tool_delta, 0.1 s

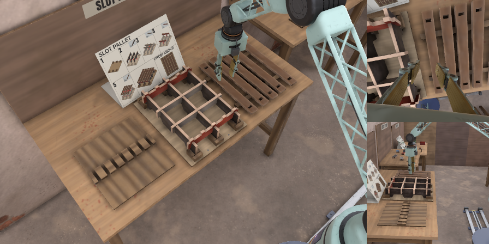R 208 1226 1121, 0 100 -2, 93 1 36, 54. Base. Camera 2171, 0 83 56, 100 -1 0

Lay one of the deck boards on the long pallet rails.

R521517536499502482500 B500500500
